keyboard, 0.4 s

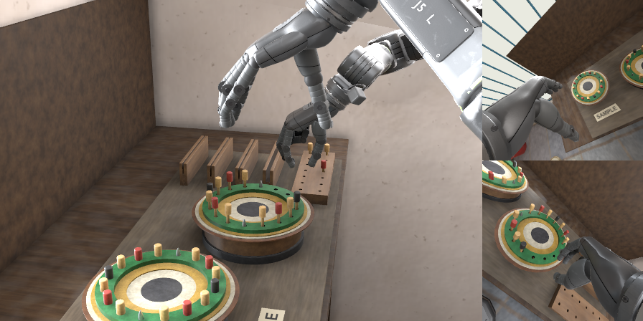R 126 468 1119, -3 100 0, -100 -3 4, 27, tips 15 26 125, 24 68 126, 6 68 125, -10 41 64, -22 40 58. L 45 226 682, 0 100 0, 98 0 -21, 96, tips 15 12 123, 21 -106 124, 4 -106 125, -13 -107 122, -28 -104 102. Base. Camera 620, 0 39 92, 100 0 0

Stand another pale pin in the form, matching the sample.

R> d20 f14 w110 ring 0 -1 1 little 1 0 1 L> d1 w1
